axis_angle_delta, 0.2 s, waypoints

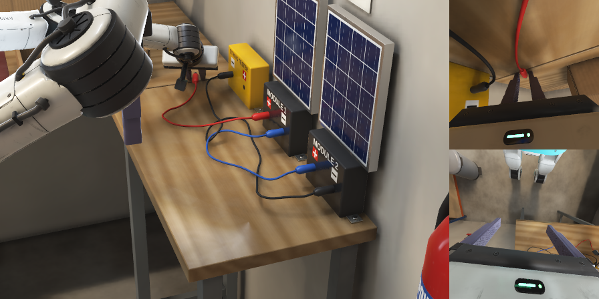R 373 3 285, 0 0 -100, 0 100 0, 128. L 644 678 18, 25 71 -66, -94 34 0, 25. Camera 260 -918 767, 24 83 -51, 96 -27 1

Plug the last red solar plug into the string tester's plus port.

right position: 0.0 0.0 0.0
left position: -0.1 -0.2 0.0; gripper: 2.4
